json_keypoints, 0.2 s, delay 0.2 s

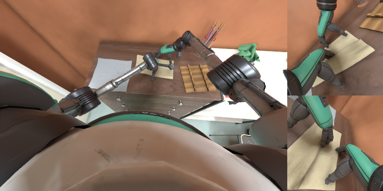R 594 -55 166, 2 -1 -100, 25 97 0, 96, tips 15 -12 123, 21 106 124, 4 106 125, -13 107 122, -28 104 102. L 477 1 171, -5 0 -100, -99 9 5, 96, tips 15 12 123, 21 -106 124, 3 -106 125, -12 -107 122, -27 -101 104. Base. Head 9 66. Camera 70 9 720, 38 6 -92, 15 -99 0
{"right": {"points": [591.7, -54.8, 286.4, 579.7, -111.7, 166.5, 608.2, 0.7, 166.4], "thumb": [14.8, -11.9, 123.1], "index": [21.1, 105.8, 124.2], "middle": [4.3, 106.3, 125.5], "ring": [-12.8, 106.8, 121.5], "little": [-27.8, 104.5, 102.0]}, "left": {"points": [484.0, 1.0, 290.9, 419.8, 6.1, 174.3, 535.1, -3.9, 167.9], "thumb": [15.1, 12.3, 123.0], "index": [21.1, -105.5, 124.3], "middle": [3.5, -106.3, 124.7], "ring": [-12.5, -107.2, 121.8], "little": [-27.4, -101.3, 103.9]}, "base": [0.0, 0.0, 0.000], "head": [0.150, 1.148]}

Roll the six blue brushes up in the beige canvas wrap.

{"right": {"points": [591.6, -53.7, 281.7, 578.4, -112.5, 162.9, 607.0, -0.1, 160.6], "thumb": [14.8, -11.8, 123.3], "index": [21.0, 105.8, 124.3], "middle": [3.3, 107.0, 126.2], "ring": [-12.7, 106.4, 121.5], "little": [-27.7, 104.2, 103.1]}, "left": {"points": [476.0, 1.8, 290.4, 411.3, 6.9, 173.9, 526.7, -3.1, 167.2], "thumb": [15.5, 11.9, 122.9], "index": [21.1, -106.1, 124.3], "middle": [4.5, -106.6, 125.6], "ring": [-12.6, -107.3, 121.6], "little": [-28.2, -104.4, 101.7]}, "base": [0.0, 0.2, 0.000], "head": [0.147, 1.147]}
